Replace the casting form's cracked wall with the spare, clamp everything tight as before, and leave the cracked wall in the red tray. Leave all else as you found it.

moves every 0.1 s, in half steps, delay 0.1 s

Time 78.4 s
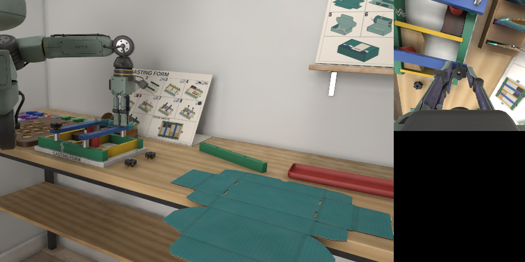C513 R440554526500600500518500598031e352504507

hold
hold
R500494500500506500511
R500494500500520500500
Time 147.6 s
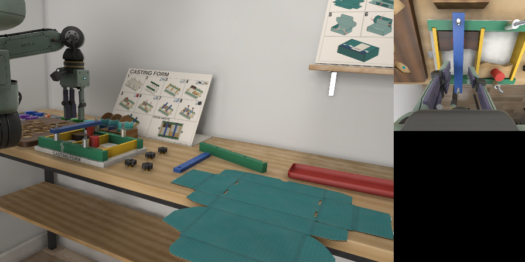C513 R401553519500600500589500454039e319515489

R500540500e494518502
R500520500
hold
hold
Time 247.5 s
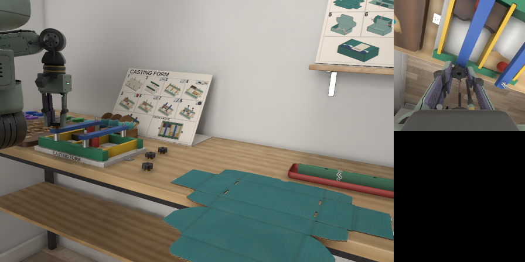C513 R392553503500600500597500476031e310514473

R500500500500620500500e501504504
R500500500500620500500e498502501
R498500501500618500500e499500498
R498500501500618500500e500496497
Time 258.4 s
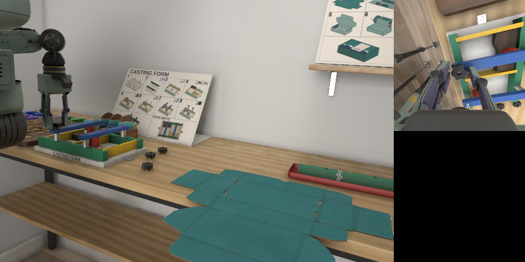C513 R392553503500600500551500586042e310508468

hold
hold
R500500500500508500460
R500500500500520500460
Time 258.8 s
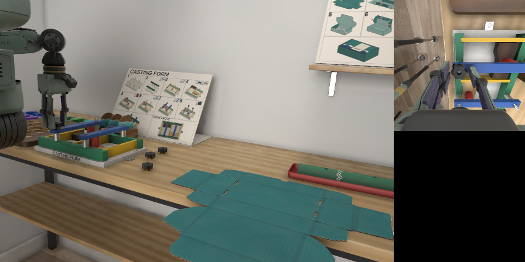C513 R392553503500600500547500588042e310509469

R500500500500556500460
R500500500500594500462e499542531
R500500500500616500500e501524517
R500500500500620500500e501506504
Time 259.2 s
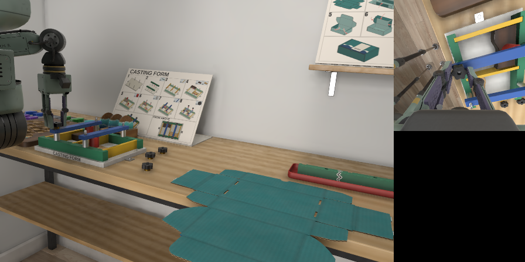C513 R392553503500600500577500564032e310514473

R500500500500620500500e501500502
R500500500500618500500e500498500
R500500500500620500500e500498500
R500500500500620500500e500496497
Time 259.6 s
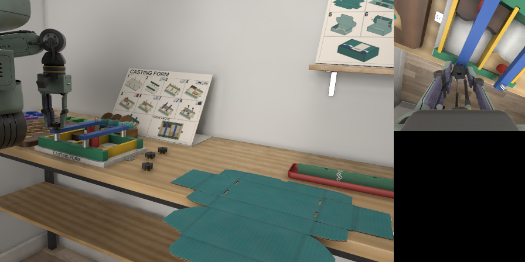C513 R392553503500600500598500482031e310515474

R500500500500620500500e499494496
R500500500500618500500e500494497
R500500500500620500500e499508506
R500500500500620500500e500510507
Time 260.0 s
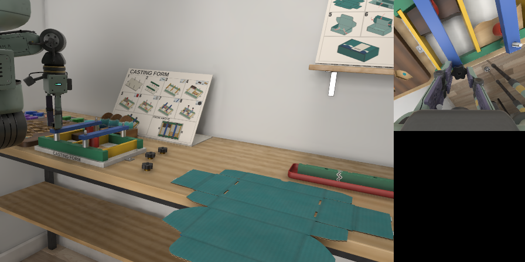C513 R392554503500600500549500413031e310514473

R500500500500622500500e500506503
R498500501500620500500e500496497
R498500501500618500500e499496496
R500500500500618500500e499494496
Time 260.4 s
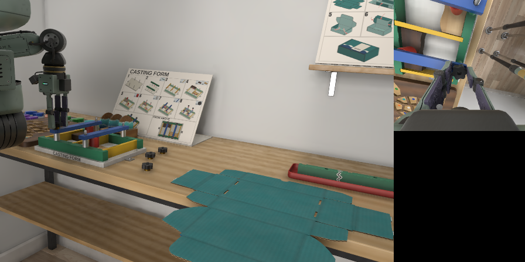C513 R392554503500600500455500411031e310515474

R501500502500620500500e499498498
R501500502500622500500e498502501
R501500502500620500500e498502501
R501500502499622498500e499500498
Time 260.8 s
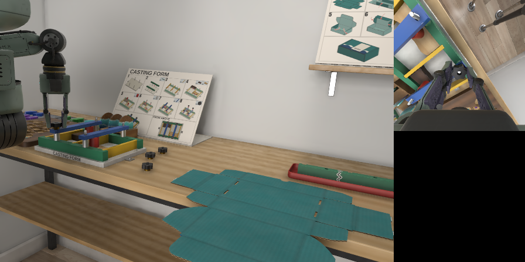C513 R392554503500600500403500476031e310515473

R501500502499622498500e499500498
R501500502500618500500e498516511
R501500502500620500500e501522517
R501500502499612498500e502536526
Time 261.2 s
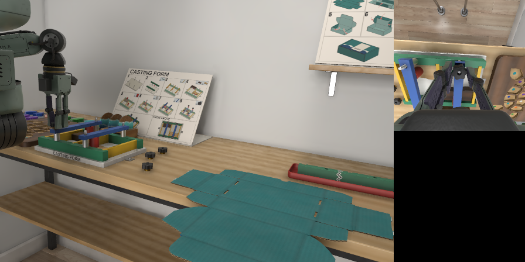C513 R392554503500600500420500560031e310517475

R501500502499570498500
R500500500499528498500
hold
hold
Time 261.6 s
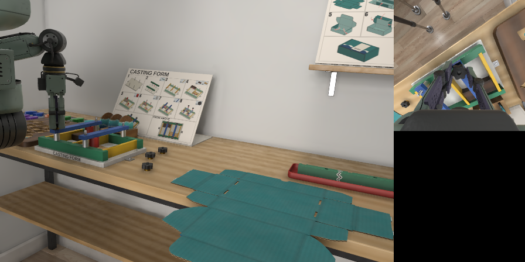C513 R392554503500600500452500588031e310521478

R500500500499494498511
R500500500499480498500
R500500500500442500500e497462472
R500500500500402500500e496436452
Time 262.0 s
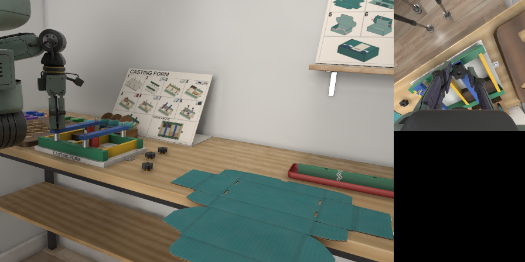C513 R392554503500600500447500585039e310521477

R500498500500382500500e500424444
R500498500500378500500e504448462
R500500500500376500500e501480484
R500502500500378500500e499502498
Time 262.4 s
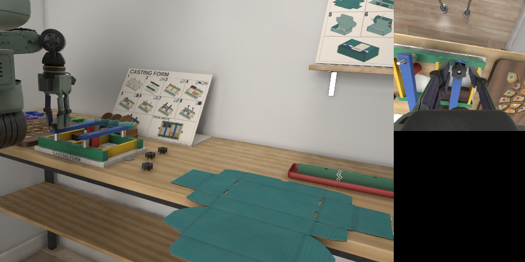C513 R392554503500600500403499522042e310508468

R500500500500380500500e499500498
R500498500500378500500e500496497
R500498500500378500500e500496497
R500500500500380500500e500498497
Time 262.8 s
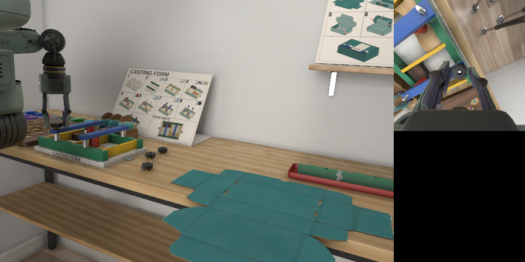C513 R392554503500600500422500437042e310507467

R500500500500380500500e500500500
R500500500500378500500e498502501
R500502500500376500500e500502503
R500502500500378500500e499508506
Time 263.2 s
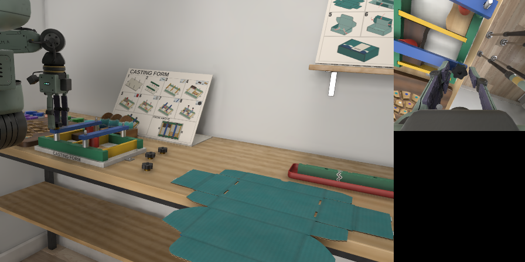C513 R392554503500600500510500400042e310507467

R500500500500376500500e499508506
R500498500500380500500e500504503
R500498500500376500500e500498500
R500500500500378500500e500496497
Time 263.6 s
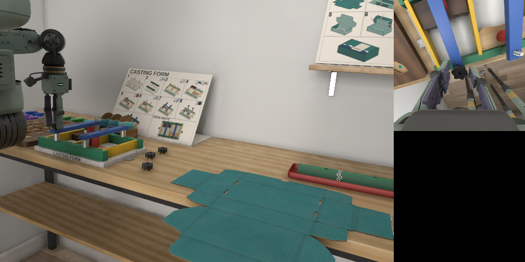C513 R392554503500600500577500436042e310508468

R500502500500378500500e500496497
R500500500499378498500e500498497
R500500500499380498500e499498496
R500500500500386500500e501506504
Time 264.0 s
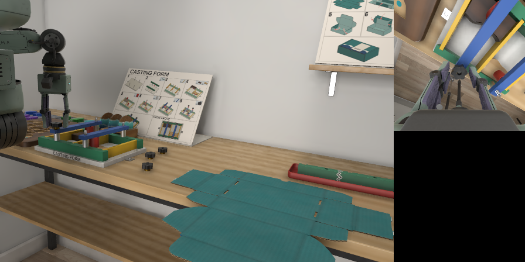C513 R392554503500600500598500521042e310507467

R500500500500428500500e502510509
R500500500500470500500
R500500500
hold
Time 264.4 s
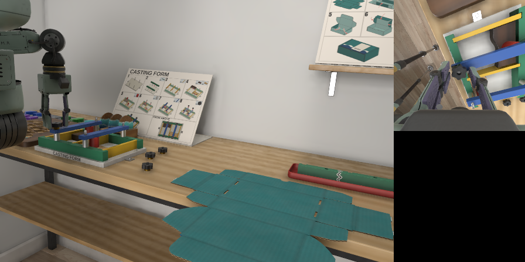C513 R392554503500600500572500569042e310508468

R500500500500502500460
R500500500500502500460
R500500500500500500460
R500500500500500500462
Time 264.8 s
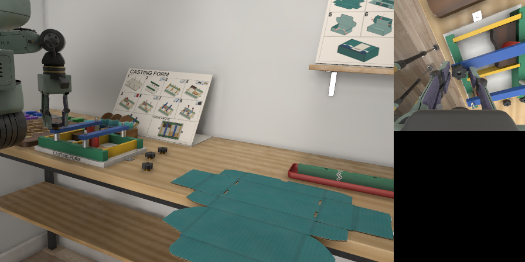C513 R392554503500600500573500568038e310508468

hold
hold
hold
hold
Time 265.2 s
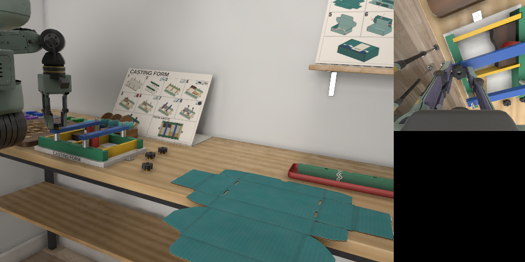C513 R392554503500600500573500568032e310508468

R500500500500508500500
R500500500500546500500
R500500500500590500500e498550537
R500500500500614500500e501534527
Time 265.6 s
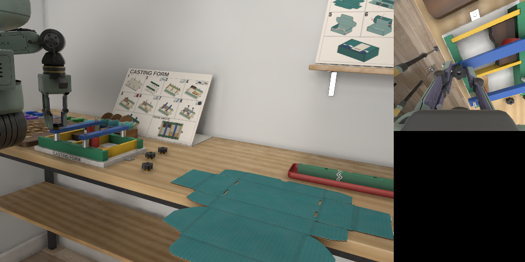C513 R392554503500600500581500559031e310511470

R500500500500616500500e500512510
R500500500500616500500e500502503
R500500500500620500500e500500500
R500500500500616500500e499498498
